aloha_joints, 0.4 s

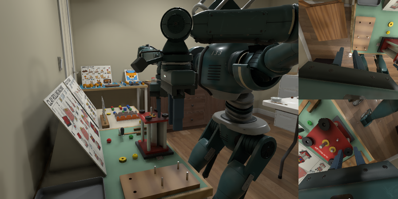R joints 99 -3 -93 88 -81 87 -155, 371 106 160, 0 0 -100, -91 41 0, 33. L joints 126 63 -120 96 -74 91 19, 454 371 227, 0 0 -100, -17 -99 0, 29. Torso joints 365. Base. Camera 633 746 372, -29 -93 -22, -95 30 -1
[2.194, 1.101, -2.090, 1.668, -1.295, 1.596, 0.332, 0.26, 1.720, -0.052, -1.632, 1.538, -1.415, 1.511, -2.711, 0.30, 0.365, 0.000, 0.000, 0.000]

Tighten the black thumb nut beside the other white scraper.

[2.194, 1.101, -2.090, 1.668, -1.295, 1.596, 0.331, 0.26, 1.720, -0.052, -1.630, 1.537, -1.413, 1.511, -2.711, 0.00, 0.365, 0.000, 0.000, 0.000]
